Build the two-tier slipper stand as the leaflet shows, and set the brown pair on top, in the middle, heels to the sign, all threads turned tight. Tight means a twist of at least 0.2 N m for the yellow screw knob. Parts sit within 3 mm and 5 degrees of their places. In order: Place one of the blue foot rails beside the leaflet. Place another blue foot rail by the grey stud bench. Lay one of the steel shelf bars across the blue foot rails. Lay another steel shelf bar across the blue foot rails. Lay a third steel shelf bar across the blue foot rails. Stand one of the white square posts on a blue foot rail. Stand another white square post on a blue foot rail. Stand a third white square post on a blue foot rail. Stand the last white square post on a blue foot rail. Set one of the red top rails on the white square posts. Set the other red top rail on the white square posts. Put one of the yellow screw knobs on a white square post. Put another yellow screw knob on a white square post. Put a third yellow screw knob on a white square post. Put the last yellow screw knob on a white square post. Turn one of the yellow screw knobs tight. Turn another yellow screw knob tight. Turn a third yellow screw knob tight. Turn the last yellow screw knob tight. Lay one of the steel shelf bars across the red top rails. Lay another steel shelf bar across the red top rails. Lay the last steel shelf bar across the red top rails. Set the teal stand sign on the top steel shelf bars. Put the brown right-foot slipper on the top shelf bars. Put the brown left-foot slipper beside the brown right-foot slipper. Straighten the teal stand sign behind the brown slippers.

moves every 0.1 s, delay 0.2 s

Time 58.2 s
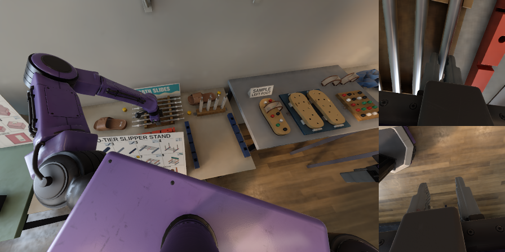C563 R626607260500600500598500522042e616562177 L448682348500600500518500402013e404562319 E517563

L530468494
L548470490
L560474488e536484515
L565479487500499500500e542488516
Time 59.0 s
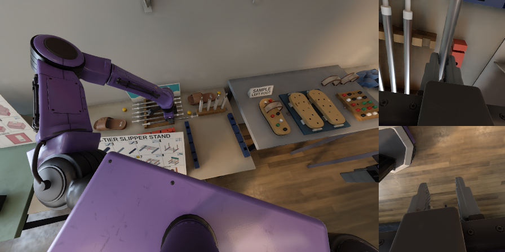C563 R626607260500600500598500522042e616562177 L478666342500600500519501402013e421552325 E517563

L569488486500499500500e553498505
L569488486e554500502
L568489486e552504500
L568489486
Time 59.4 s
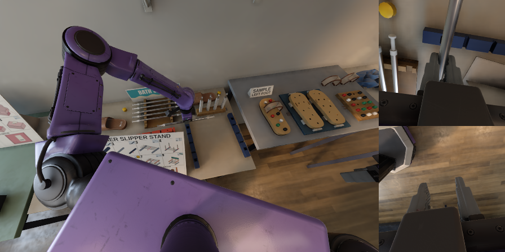C563 R626607260500600500598500522042e616562177 L499662338499600500520500402013e440551327 E517563

L568490486
L569490486500499499500
L569490486e551514488
L569490486
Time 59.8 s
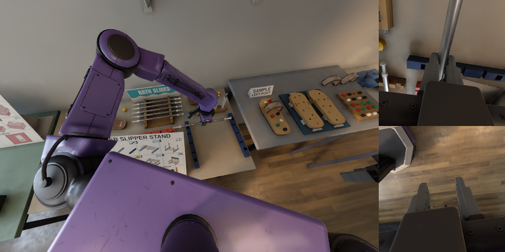C563 R626607260500600500598500522042e616562177 L523659334499600500520500402013e459553325 E517563

L568491486
L564492487
L556493488
L541495491
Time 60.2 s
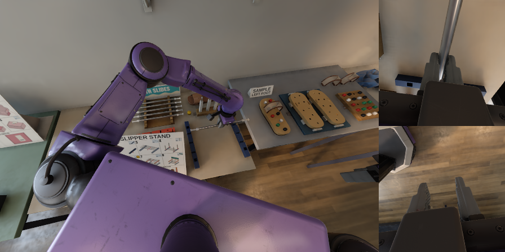C563 R626607260500600500598500522042e615562177 L546655329499600500521500402013e477559319 E517563

L522497496500499499500
hold
hold
L499500501
